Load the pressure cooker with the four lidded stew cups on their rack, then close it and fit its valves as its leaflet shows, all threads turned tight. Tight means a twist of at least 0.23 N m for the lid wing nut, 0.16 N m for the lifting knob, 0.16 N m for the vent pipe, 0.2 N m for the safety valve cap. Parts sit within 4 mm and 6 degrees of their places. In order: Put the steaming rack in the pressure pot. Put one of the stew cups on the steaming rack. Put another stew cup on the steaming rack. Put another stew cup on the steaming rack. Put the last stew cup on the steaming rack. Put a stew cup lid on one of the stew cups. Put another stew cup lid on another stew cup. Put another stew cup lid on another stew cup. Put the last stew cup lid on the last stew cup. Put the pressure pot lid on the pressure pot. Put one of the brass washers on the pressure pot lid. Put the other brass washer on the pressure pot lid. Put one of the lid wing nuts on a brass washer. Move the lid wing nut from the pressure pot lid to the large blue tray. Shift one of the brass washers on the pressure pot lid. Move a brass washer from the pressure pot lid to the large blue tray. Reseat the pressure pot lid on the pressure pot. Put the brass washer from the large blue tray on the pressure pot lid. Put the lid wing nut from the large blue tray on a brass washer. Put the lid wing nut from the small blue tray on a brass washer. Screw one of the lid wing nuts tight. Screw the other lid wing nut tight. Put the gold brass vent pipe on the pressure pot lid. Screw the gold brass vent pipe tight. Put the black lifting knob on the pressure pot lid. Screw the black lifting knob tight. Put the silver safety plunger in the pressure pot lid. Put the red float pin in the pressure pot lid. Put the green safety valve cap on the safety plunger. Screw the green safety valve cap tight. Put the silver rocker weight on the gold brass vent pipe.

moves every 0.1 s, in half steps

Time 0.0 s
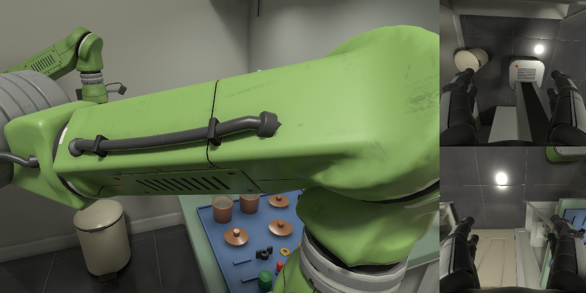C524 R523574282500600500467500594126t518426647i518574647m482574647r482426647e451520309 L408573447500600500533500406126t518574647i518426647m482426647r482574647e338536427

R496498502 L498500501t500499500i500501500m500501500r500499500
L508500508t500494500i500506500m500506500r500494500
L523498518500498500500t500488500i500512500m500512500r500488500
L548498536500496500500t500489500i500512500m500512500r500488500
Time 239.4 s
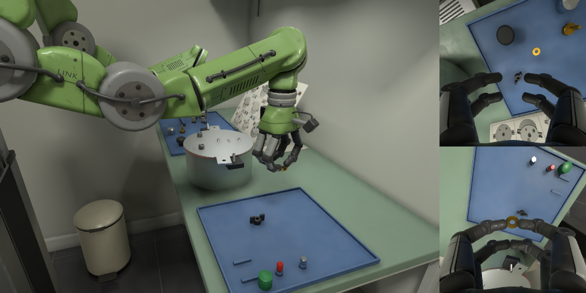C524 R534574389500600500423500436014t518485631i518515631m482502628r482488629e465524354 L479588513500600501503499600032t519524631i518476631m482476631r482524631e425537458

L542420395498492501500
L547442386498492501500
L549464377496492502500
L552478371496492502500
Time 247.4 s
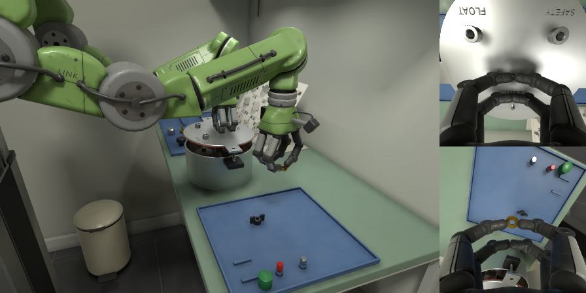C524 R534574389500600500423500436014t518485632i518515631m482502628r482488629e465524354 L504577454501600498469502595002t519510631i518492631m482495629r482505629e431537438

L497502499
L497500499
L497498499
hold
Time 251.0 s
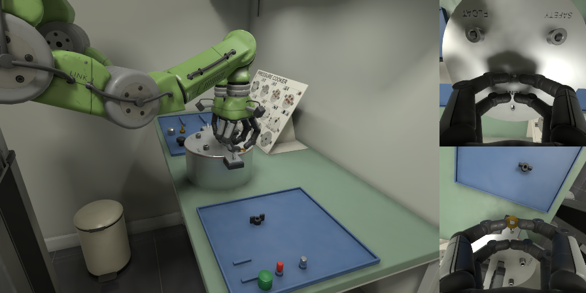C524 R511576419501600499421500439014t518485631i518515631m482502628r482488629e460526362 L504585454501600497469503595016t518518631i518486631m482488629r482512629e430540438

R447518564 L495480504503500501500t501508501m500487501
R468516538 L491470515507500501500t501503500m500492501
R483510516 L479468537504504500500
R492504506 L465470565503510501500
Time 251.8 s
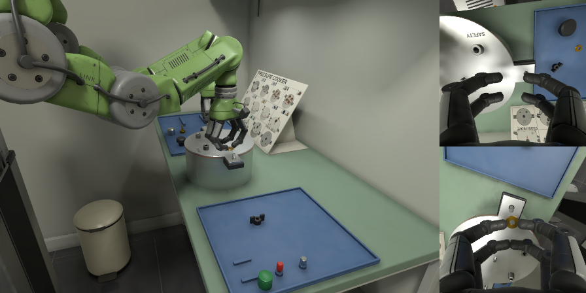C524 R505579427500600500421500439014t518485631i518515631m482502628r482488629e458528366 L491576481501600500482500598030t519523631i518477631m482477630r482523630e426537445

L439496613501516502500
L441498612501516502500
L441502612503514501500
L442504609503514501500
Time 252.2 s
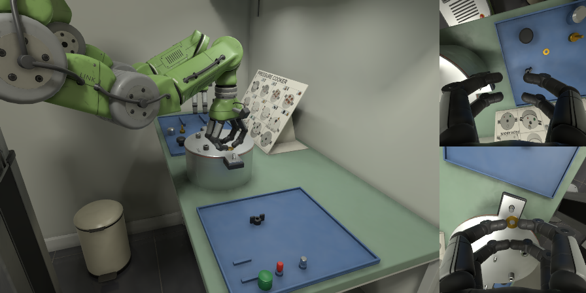C524 R505579427500600500421500439014t518485631i518515631m482502628r482488629e459528366 L479576505500600499492501600030t519523631i518477631m482477630r482523630e424534454

L446508597503514501500
L455506582502512499500
L469506559502508499500
L479502537503506501500
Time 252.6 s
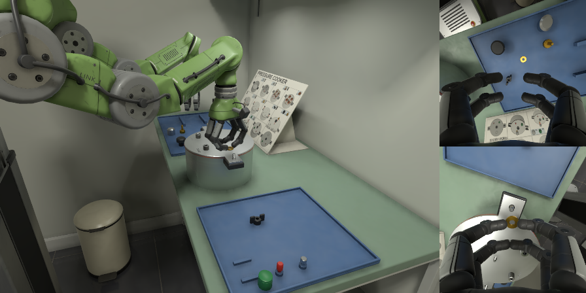C524 R505579427500600500421500439014t518485631i518515631m482502628r482488629e458528366 L471578521500600499500501600030t519523631i518477631m482477630r482523630e423532462

L491500515
hold
hold
L498498496
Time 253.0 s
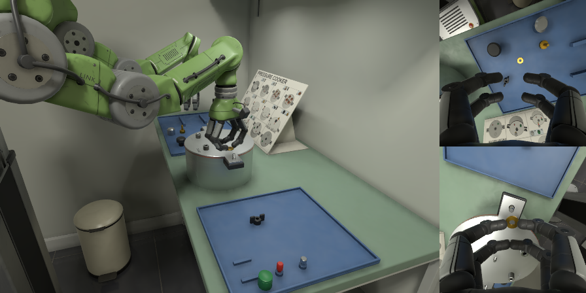C524 R505579427500600500421500439014t518485631i518515631m482502628r482488629e458528366 L471578522500600500501500600030t519523631i518477631m482477630r482523630e423532463

hold
hold
R500500496 L499498498
R503500492
R506502489
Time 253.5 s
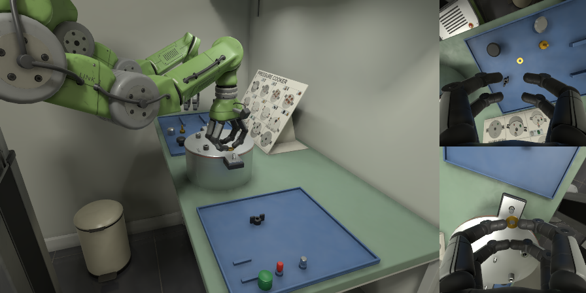C524 R505579427500600500421500439014t518485631i518515631m482502628r482488629e459528366 L471578523500600500501500600030t519523631i518477631m482477630r482523630e423532463

R508502488
R506502489
R506500489
R506500489
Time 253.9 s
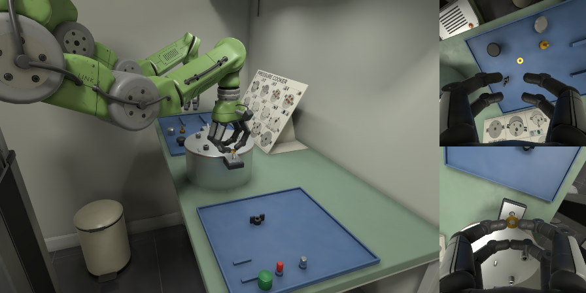C524 R507580425500600500421500439014t518485631i518515631m482502628r482488629e459528365 L471578523500600500501500600030t519523631i518477631m482477630r482523630e423532463

R506500489
R503504492
R500506496
R499508498
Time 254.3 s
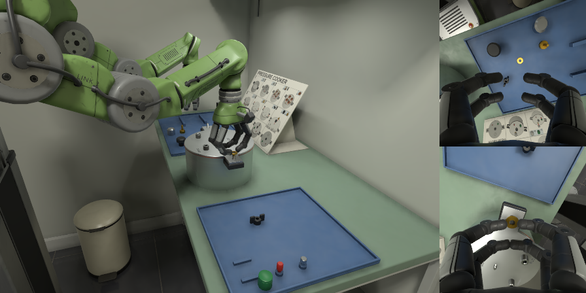C524 R507581424500600500421500439014t518485631i518515631m482502628r482488629e459529364 L471578523500600500501500600030t519523631i518477631m482477630r482523630e423532463

R499508498
R499510498
R498510496
R498510496
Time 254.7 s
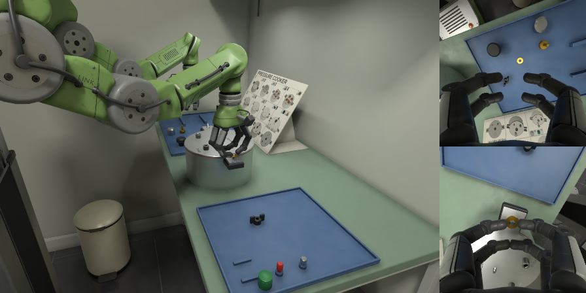C524 R507583424500600500421500439014t518485631i518515631m482502628r482488629e459530364 L471578523500600500501500600030t519523631i518477631m482477630r482523630e423532463

R500510496
R501508497
R499508498
hold
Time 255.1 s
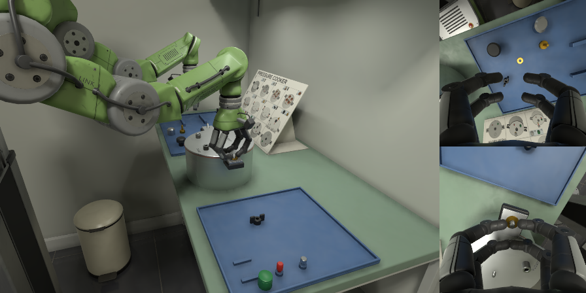C524 R508585424500600500421500439014t518485631i518515631m482502628r482488629e459530364 L471578523500600500501500600030t519523631i518477631m482477630r482523630e423532463

hold
hold
Rt500502499i500496498m500499500r500501500 L501506502
Rt500501500i500499500m500499500r500501500 L501520506499500498500
R499498498t500499500i500501500m500501500r500499500 L502556514
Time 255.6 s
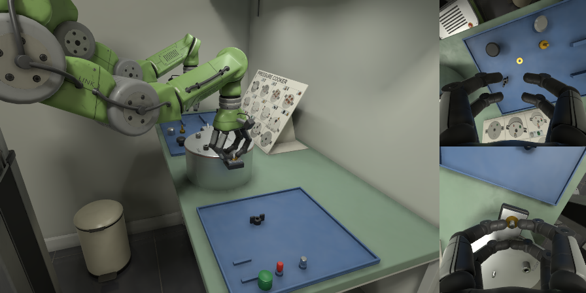C524 R508585424500600500421500439014t518484631i518515631m482502629r482488629e459530364 L471580523500600500501500600030t519523631i518477631m482477630r482523630e424532464

Rt500498500i500502500m500502500r500498500 L504588520
R499498498t500497500i500503500m500503500r500497500 L506606519
R499496498t500494500i500507500m500513501r500492501 L505602517
R498494496t500496500m500517502 L503576512
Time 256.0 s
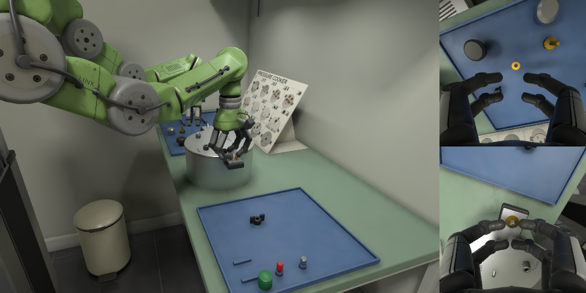C524 R508585424500600500421500439021t518481631i518518631m482506629r482485629e459530364 L472600528500600499501501600030t519523631i518477631m482477630r482523630e425535467

R500490496i500503500 L500548504
R501480491 L500522500
R504470485500492500500 L498510496
R511468474500460500500
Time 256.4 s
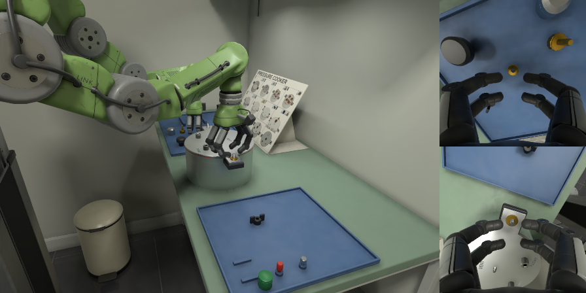C524 R508581423500600500422501437027t518478631i518521631m482520631r482479630e459529364 L473607529500600500501500600030t519523631i518477631m482477630r482523630e426535468

R517474464498428501500m500501500
R521482456498408501500 L499498498
R523486453500400500500
R525490452500398500500
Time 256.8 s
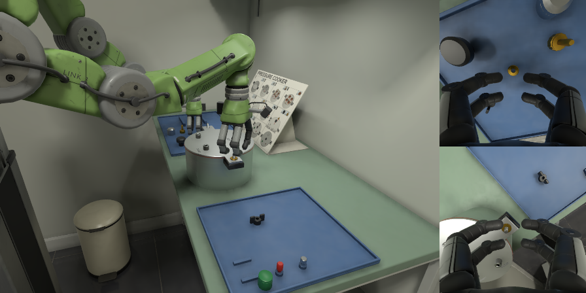C524 R511577416500600500461500408027t518478631i518521631m482521631r482479630e458525360 L473607529500600500501500600030t519523631i518477631m482477630r482523630e425535468

R525492452500402500500
R519494459500420500500
R513496468500442500500
R506498482499468498500
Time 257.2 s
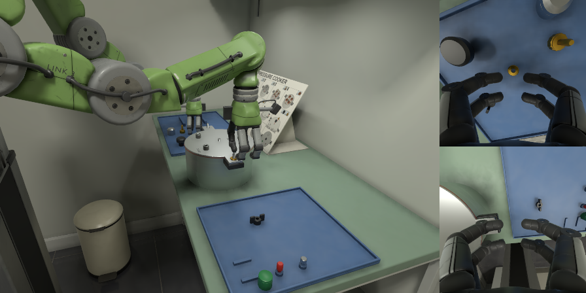C524 R516576407499600500527501404027t518478631i518521631m482521631r482479630e458522357 L473607529500600500501500600030t519523631i518477631m482477630r482523630e425535468

hold
R499500498
hold
Rr500499501
R499498498t500495506i500506506m500506506r500494507
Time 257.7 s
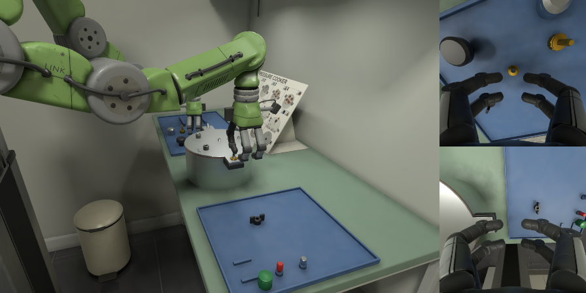C524 R517576406500600500531500405027t518478631i518521631m482521631r482479630e458522356 L473607529500600500501500600030t519523631i518477631m482477630r482523630e425535468

Rt500478515i500522515m500522515r500478516
Rt500463516i500541516m500541516r500460516
Rt500457509i500544509m500545509r500456509
Rt500474502r500469501
